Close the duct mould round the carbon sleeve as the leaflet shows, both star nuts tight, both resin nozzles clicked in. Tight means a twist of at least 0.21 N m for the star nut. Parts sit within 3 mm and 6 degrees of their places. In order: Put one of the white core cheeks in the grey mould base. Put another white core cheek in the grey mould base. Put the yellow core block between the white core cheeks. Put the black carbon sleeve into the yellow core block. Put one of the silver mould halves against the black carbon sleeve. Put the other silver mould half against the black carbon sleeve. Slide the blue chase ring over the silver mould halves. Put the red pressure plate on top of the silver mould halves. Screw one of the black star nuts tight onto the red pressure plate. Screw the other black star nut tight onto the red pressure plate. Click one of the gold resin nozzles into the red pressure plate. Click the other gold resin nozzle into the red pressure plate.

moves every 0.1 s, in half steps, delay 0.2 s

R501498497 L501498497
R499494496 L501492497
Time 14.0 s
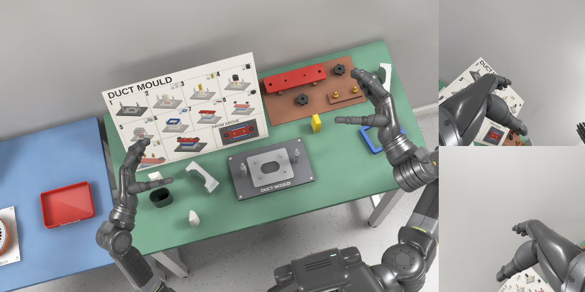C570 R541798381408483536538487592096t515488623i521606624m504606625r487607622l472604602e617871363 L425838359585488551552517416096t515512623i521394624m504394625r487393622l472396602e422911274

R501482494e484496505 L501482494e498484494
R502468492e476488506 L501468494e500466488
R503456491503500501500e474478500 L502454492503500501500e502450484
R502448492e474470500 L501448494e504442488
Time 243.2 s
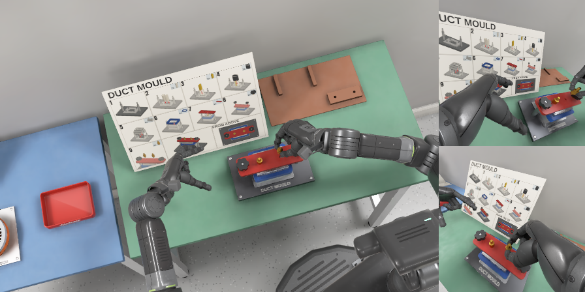C570 R503873377455587480453496588003t515533624i519557626m507545563r490543556l478542551e605873369 L450876366572567518524500403096t515511623i524398625m506395625r490460566l479461559e440853259

R503514501
R503508501i500492497
R502504499
hold
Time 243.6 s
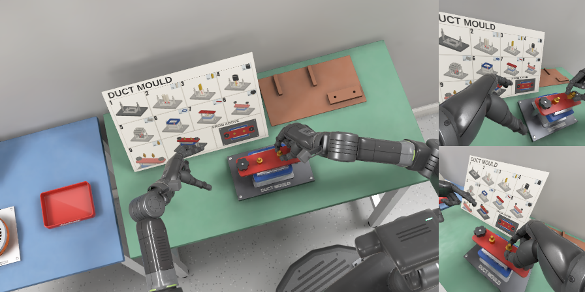C570 R503877377454587479453496588005t516532624i516558626m507545563r490543556l478542551e607875366 L450876366572567518525500403096t515511623i524398625m506395625r490460566l479461559e440853259

R502500499
R502500499500502500500
hold
R503498498
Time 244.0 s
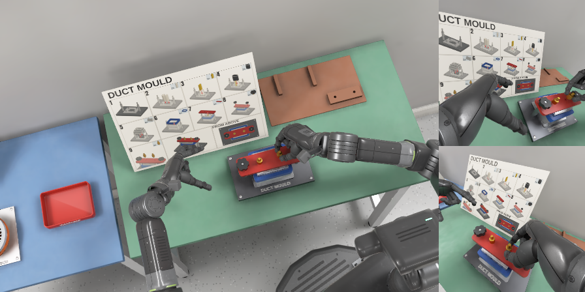C570 R503878377454587479453496588005t516532624i516558625m507545563r490543556l478542551e607875366 L450876366572567518525500403096t515511623i524398625m506395625r490460566l479461559e440853259

hold
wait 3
R504496499
hold
hold
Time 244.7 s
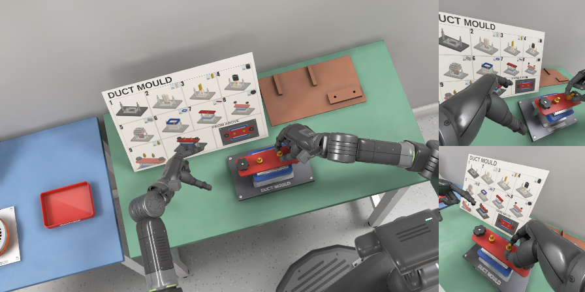C570 R503878376454587480454496589005t516532624i516558625m507545563r490543556l478542551e607875366 L450876366572567518525500403096t515511623i524398625m506395625r490460566l479461559e440853259

R503498501
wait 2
R502502499501500502500t499508498
R503504501504500502500
R504506499
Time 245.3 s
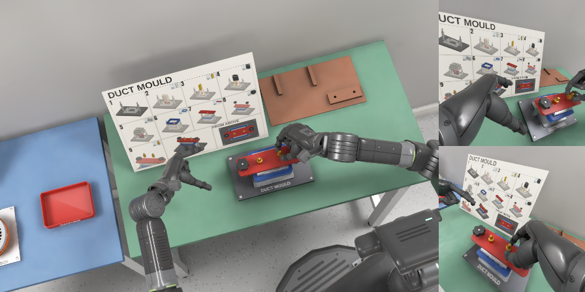C570 R504878377454587480454496589005t516532624i516558625m507545563r490543556l478542551e607875366 L450876366572567518525500403096t515511623i524398625m506395625r490460566l479461559e440853259

R504504499
hold
R502502499
R502502499
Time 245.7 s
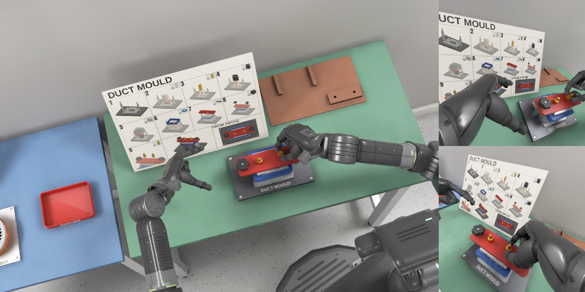C570 R504879377454587481454494588005t515531624i516557625m507545563r490543556l478542551e609876365 L450876366572567518525500403096t515511623i524398625m506395625r490460566l479461559e440853259

R502504499
R502506499t501510497i501491497
R502510499t501509498i501492498
R502512499t501510497i501491497
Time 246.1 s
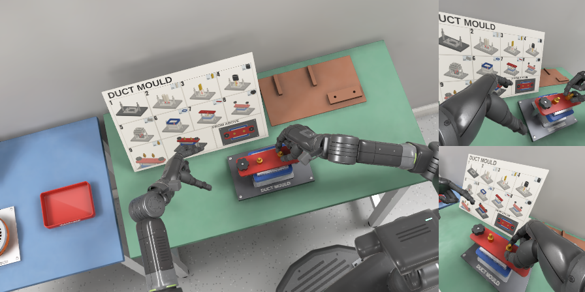C570 R504880377454587481454494588005t515531624i516557625m507545563r490543556l478542551e609876365 L450876366572567518525500403096t515511623i524398625m506395625r490460566l479461559e440853259

R502512499t501511497i502489496
R503512501t500513496i502486495
Rt500515495i503485494
Rt500517494i503483493
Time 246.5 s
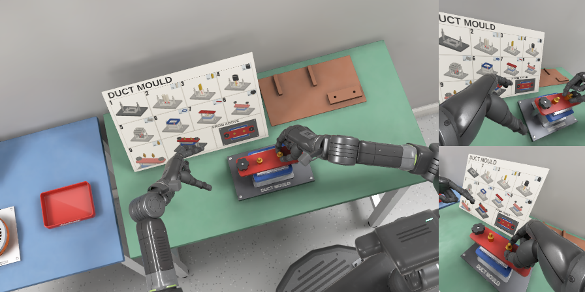C570 R504881377453586481454494588004t516532624i516557625m507545563r490543556l478542551e609876364 L450876366572567518525500403096t515511623i524398625m506395625r490460566l479461559e440853259

Rt500519494i503481493
hold
R502506499t500509497i502490497
R502504499t500499500i501500500
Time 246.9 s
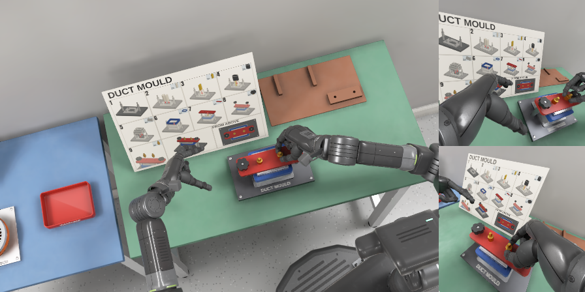C570 R504881377453586481454494588004t517532624i516557625m507545563r490543556l478542551e609876364 L450876366572567518525500403096t515511623i524398625m506395625r490460566l479461559e440853259

R502502499i500501500
R502498499t500498500i500502499
Rt500498500i500502499
R502494499t500497500i500502500
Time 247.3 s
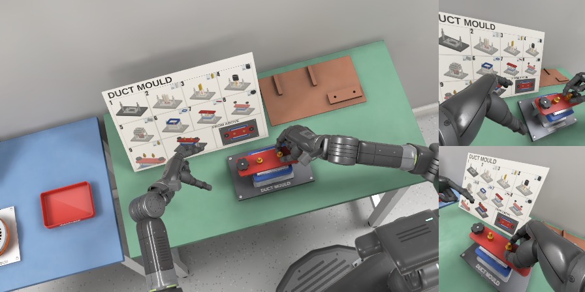C570 R504882377453587481454494588006t517531624i516559626m507545563r490543556l478542551e609876364 L450876366572567518525500403096t515511623i524398625m506395625r490460566l479461559e440853259

R502490499i500502500
R502484496497502499500t499499500i499504500m500500502r500498502l500499501
R502482496t499501500i499504500m500499507r500497504l501498505
R502484496497502499500t499501500m500499505r500498506l500499503
